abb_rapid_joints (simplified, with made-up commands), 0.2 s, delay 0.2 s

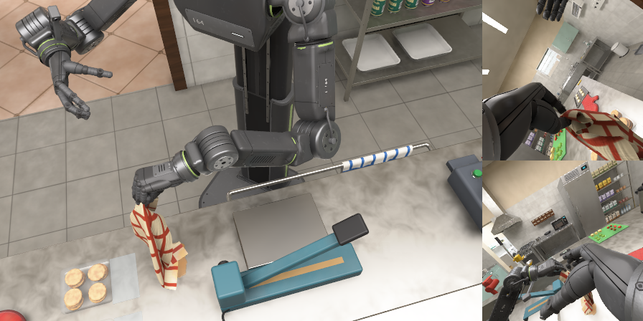R joints 37 39 -18 119 86 -62 61, 476 -70 1342, -23 91 -35, 97 24 -3, 81, tips 13 -10 103, 18 89 104, 3 90 105, -11 90 102, -24 88 86. L joints 28 24 -21 110 -135 56 157, 585 88 1194, 52 -21 -83, -51 71 -49, 0, tips 12 -33 104, 14 -45 104, 5 -38 53, -8 -36 47, -18 -35 43. Torso joints 929. Camera 813 499 1918, -47 -32 -82, -50 86 -5
T_ROB_R: MoveAbsJ [37.3,38.9,-18.3,119.4,85.7,-62.1,61.2], v10, fine, tool0;
T_ROB_R: g_MoveTo 80.6;
T_ROB_R: Set_thumb [12.5,-10.3,103.3];
T_ROB_R: Set_index [17.8,89.0,104.3];
T_ROB_R: Set_middle [3.3,89.6,105.3];
T_ROB_R: Set_ring [-10.6,89.9,102.2];
T_ROB_R: Set_little [-23.7,87.8,85.8];
T_ROB_L: MoveAbsJ [28.0,23.8,-21.2,110.0,-135.5,56.1,157.3], v10, fine, tool0;
T_ROB_L: g_MoveTo 0.0;
T_ROB_L: Set_thumb [12.3,-32.5,103.8];
T_ROB_L: Set_index [13.9,-44.9,104.4];
T_ROB_L: Set_middle [5.5,-37.6,52.7];
T_ROB_L: Set_ring [-8.2,-35.8,47.3];
T_ROB_L: Set_little [-18.5,-34.8,42.9];
Set_torso [929.3];

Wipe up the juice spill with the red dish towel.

T_ROB_R: MoveAbsJ [37.1,38.9,-18.3,119.4,85.7,-62.0,61.1], v10, fine, tool0;
T_ROB_L: MoveAbsJ [20.6,13.1,-21.6,96.5,-147.4,44.1,154.3], v300, fine, tool0;
T_ROB_L: Set_thumb [13.2,-40.3,101.3];
T_ROB_L: Set_index [15.5,-36.3,101.1];
T_ROB_L: Set_middle [5.4,-37.6,53.2];
T_ROB_L: Set_ring [-8.2,-35.9,47.2];
T_ROB_L: Set_little [-18.3,-34.8,42.8];
Set_torso [930.3];
